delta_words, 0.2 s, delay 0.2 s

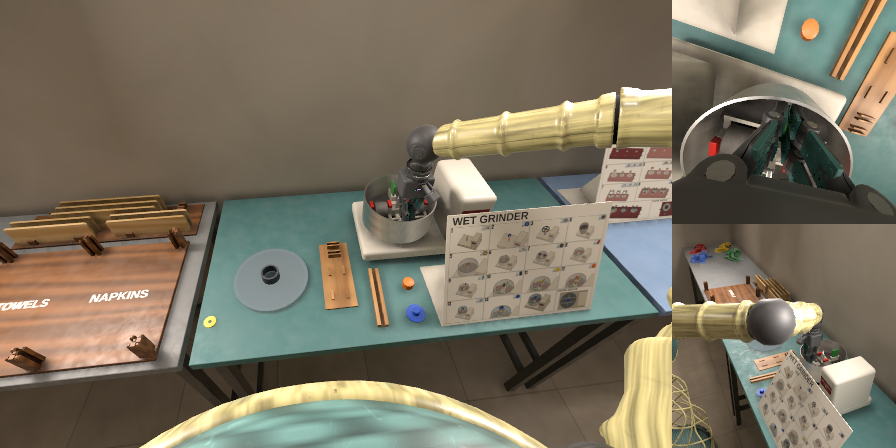R 202 611 618, -1 100 0, -99 -1 -13, 5. Base. Camera 1615, 0 72 69, 100 0 0

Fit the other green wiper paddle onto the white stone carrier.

R right 0 open 33 B500500500
